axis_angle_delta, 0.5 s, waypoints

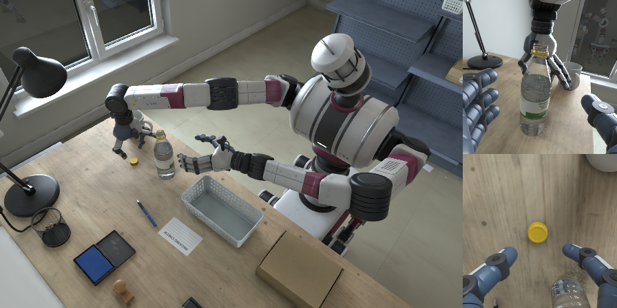R 646 -519 68, 0 0 -100, -100 0 0, 50, tips 0 -35 145, 23 102 129, 0 33 147, -23 102 129. L 564 -290 178, 33 -94 -11, -94 -34 3, 93, tips 0 56 145, 23 -54 147, 0 -54 147, -23 -54 147. Camera 1063 276 979, -53 -42 -74, -66 75 4

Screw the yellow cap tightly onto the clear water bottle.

right position: 0.3 -0.1 -4.6; gripper: 5.0; thumb: 0.0 0.0 0.0; index: 0.0 0.0 0.0; middle: 0.0 -0.1 0.0; ring: 0.0 0.0 0.0
left position: 2.4 -6.2 -3.9; rotation: 0.73 -0.64 0.23 1.9; gripper: 9.4; thumb: 0.0 0.0 0.0; index: 0.0 0.0 0.0; middle: 0.0 0.0 0.0; ring: 0.0 0.0 0.0
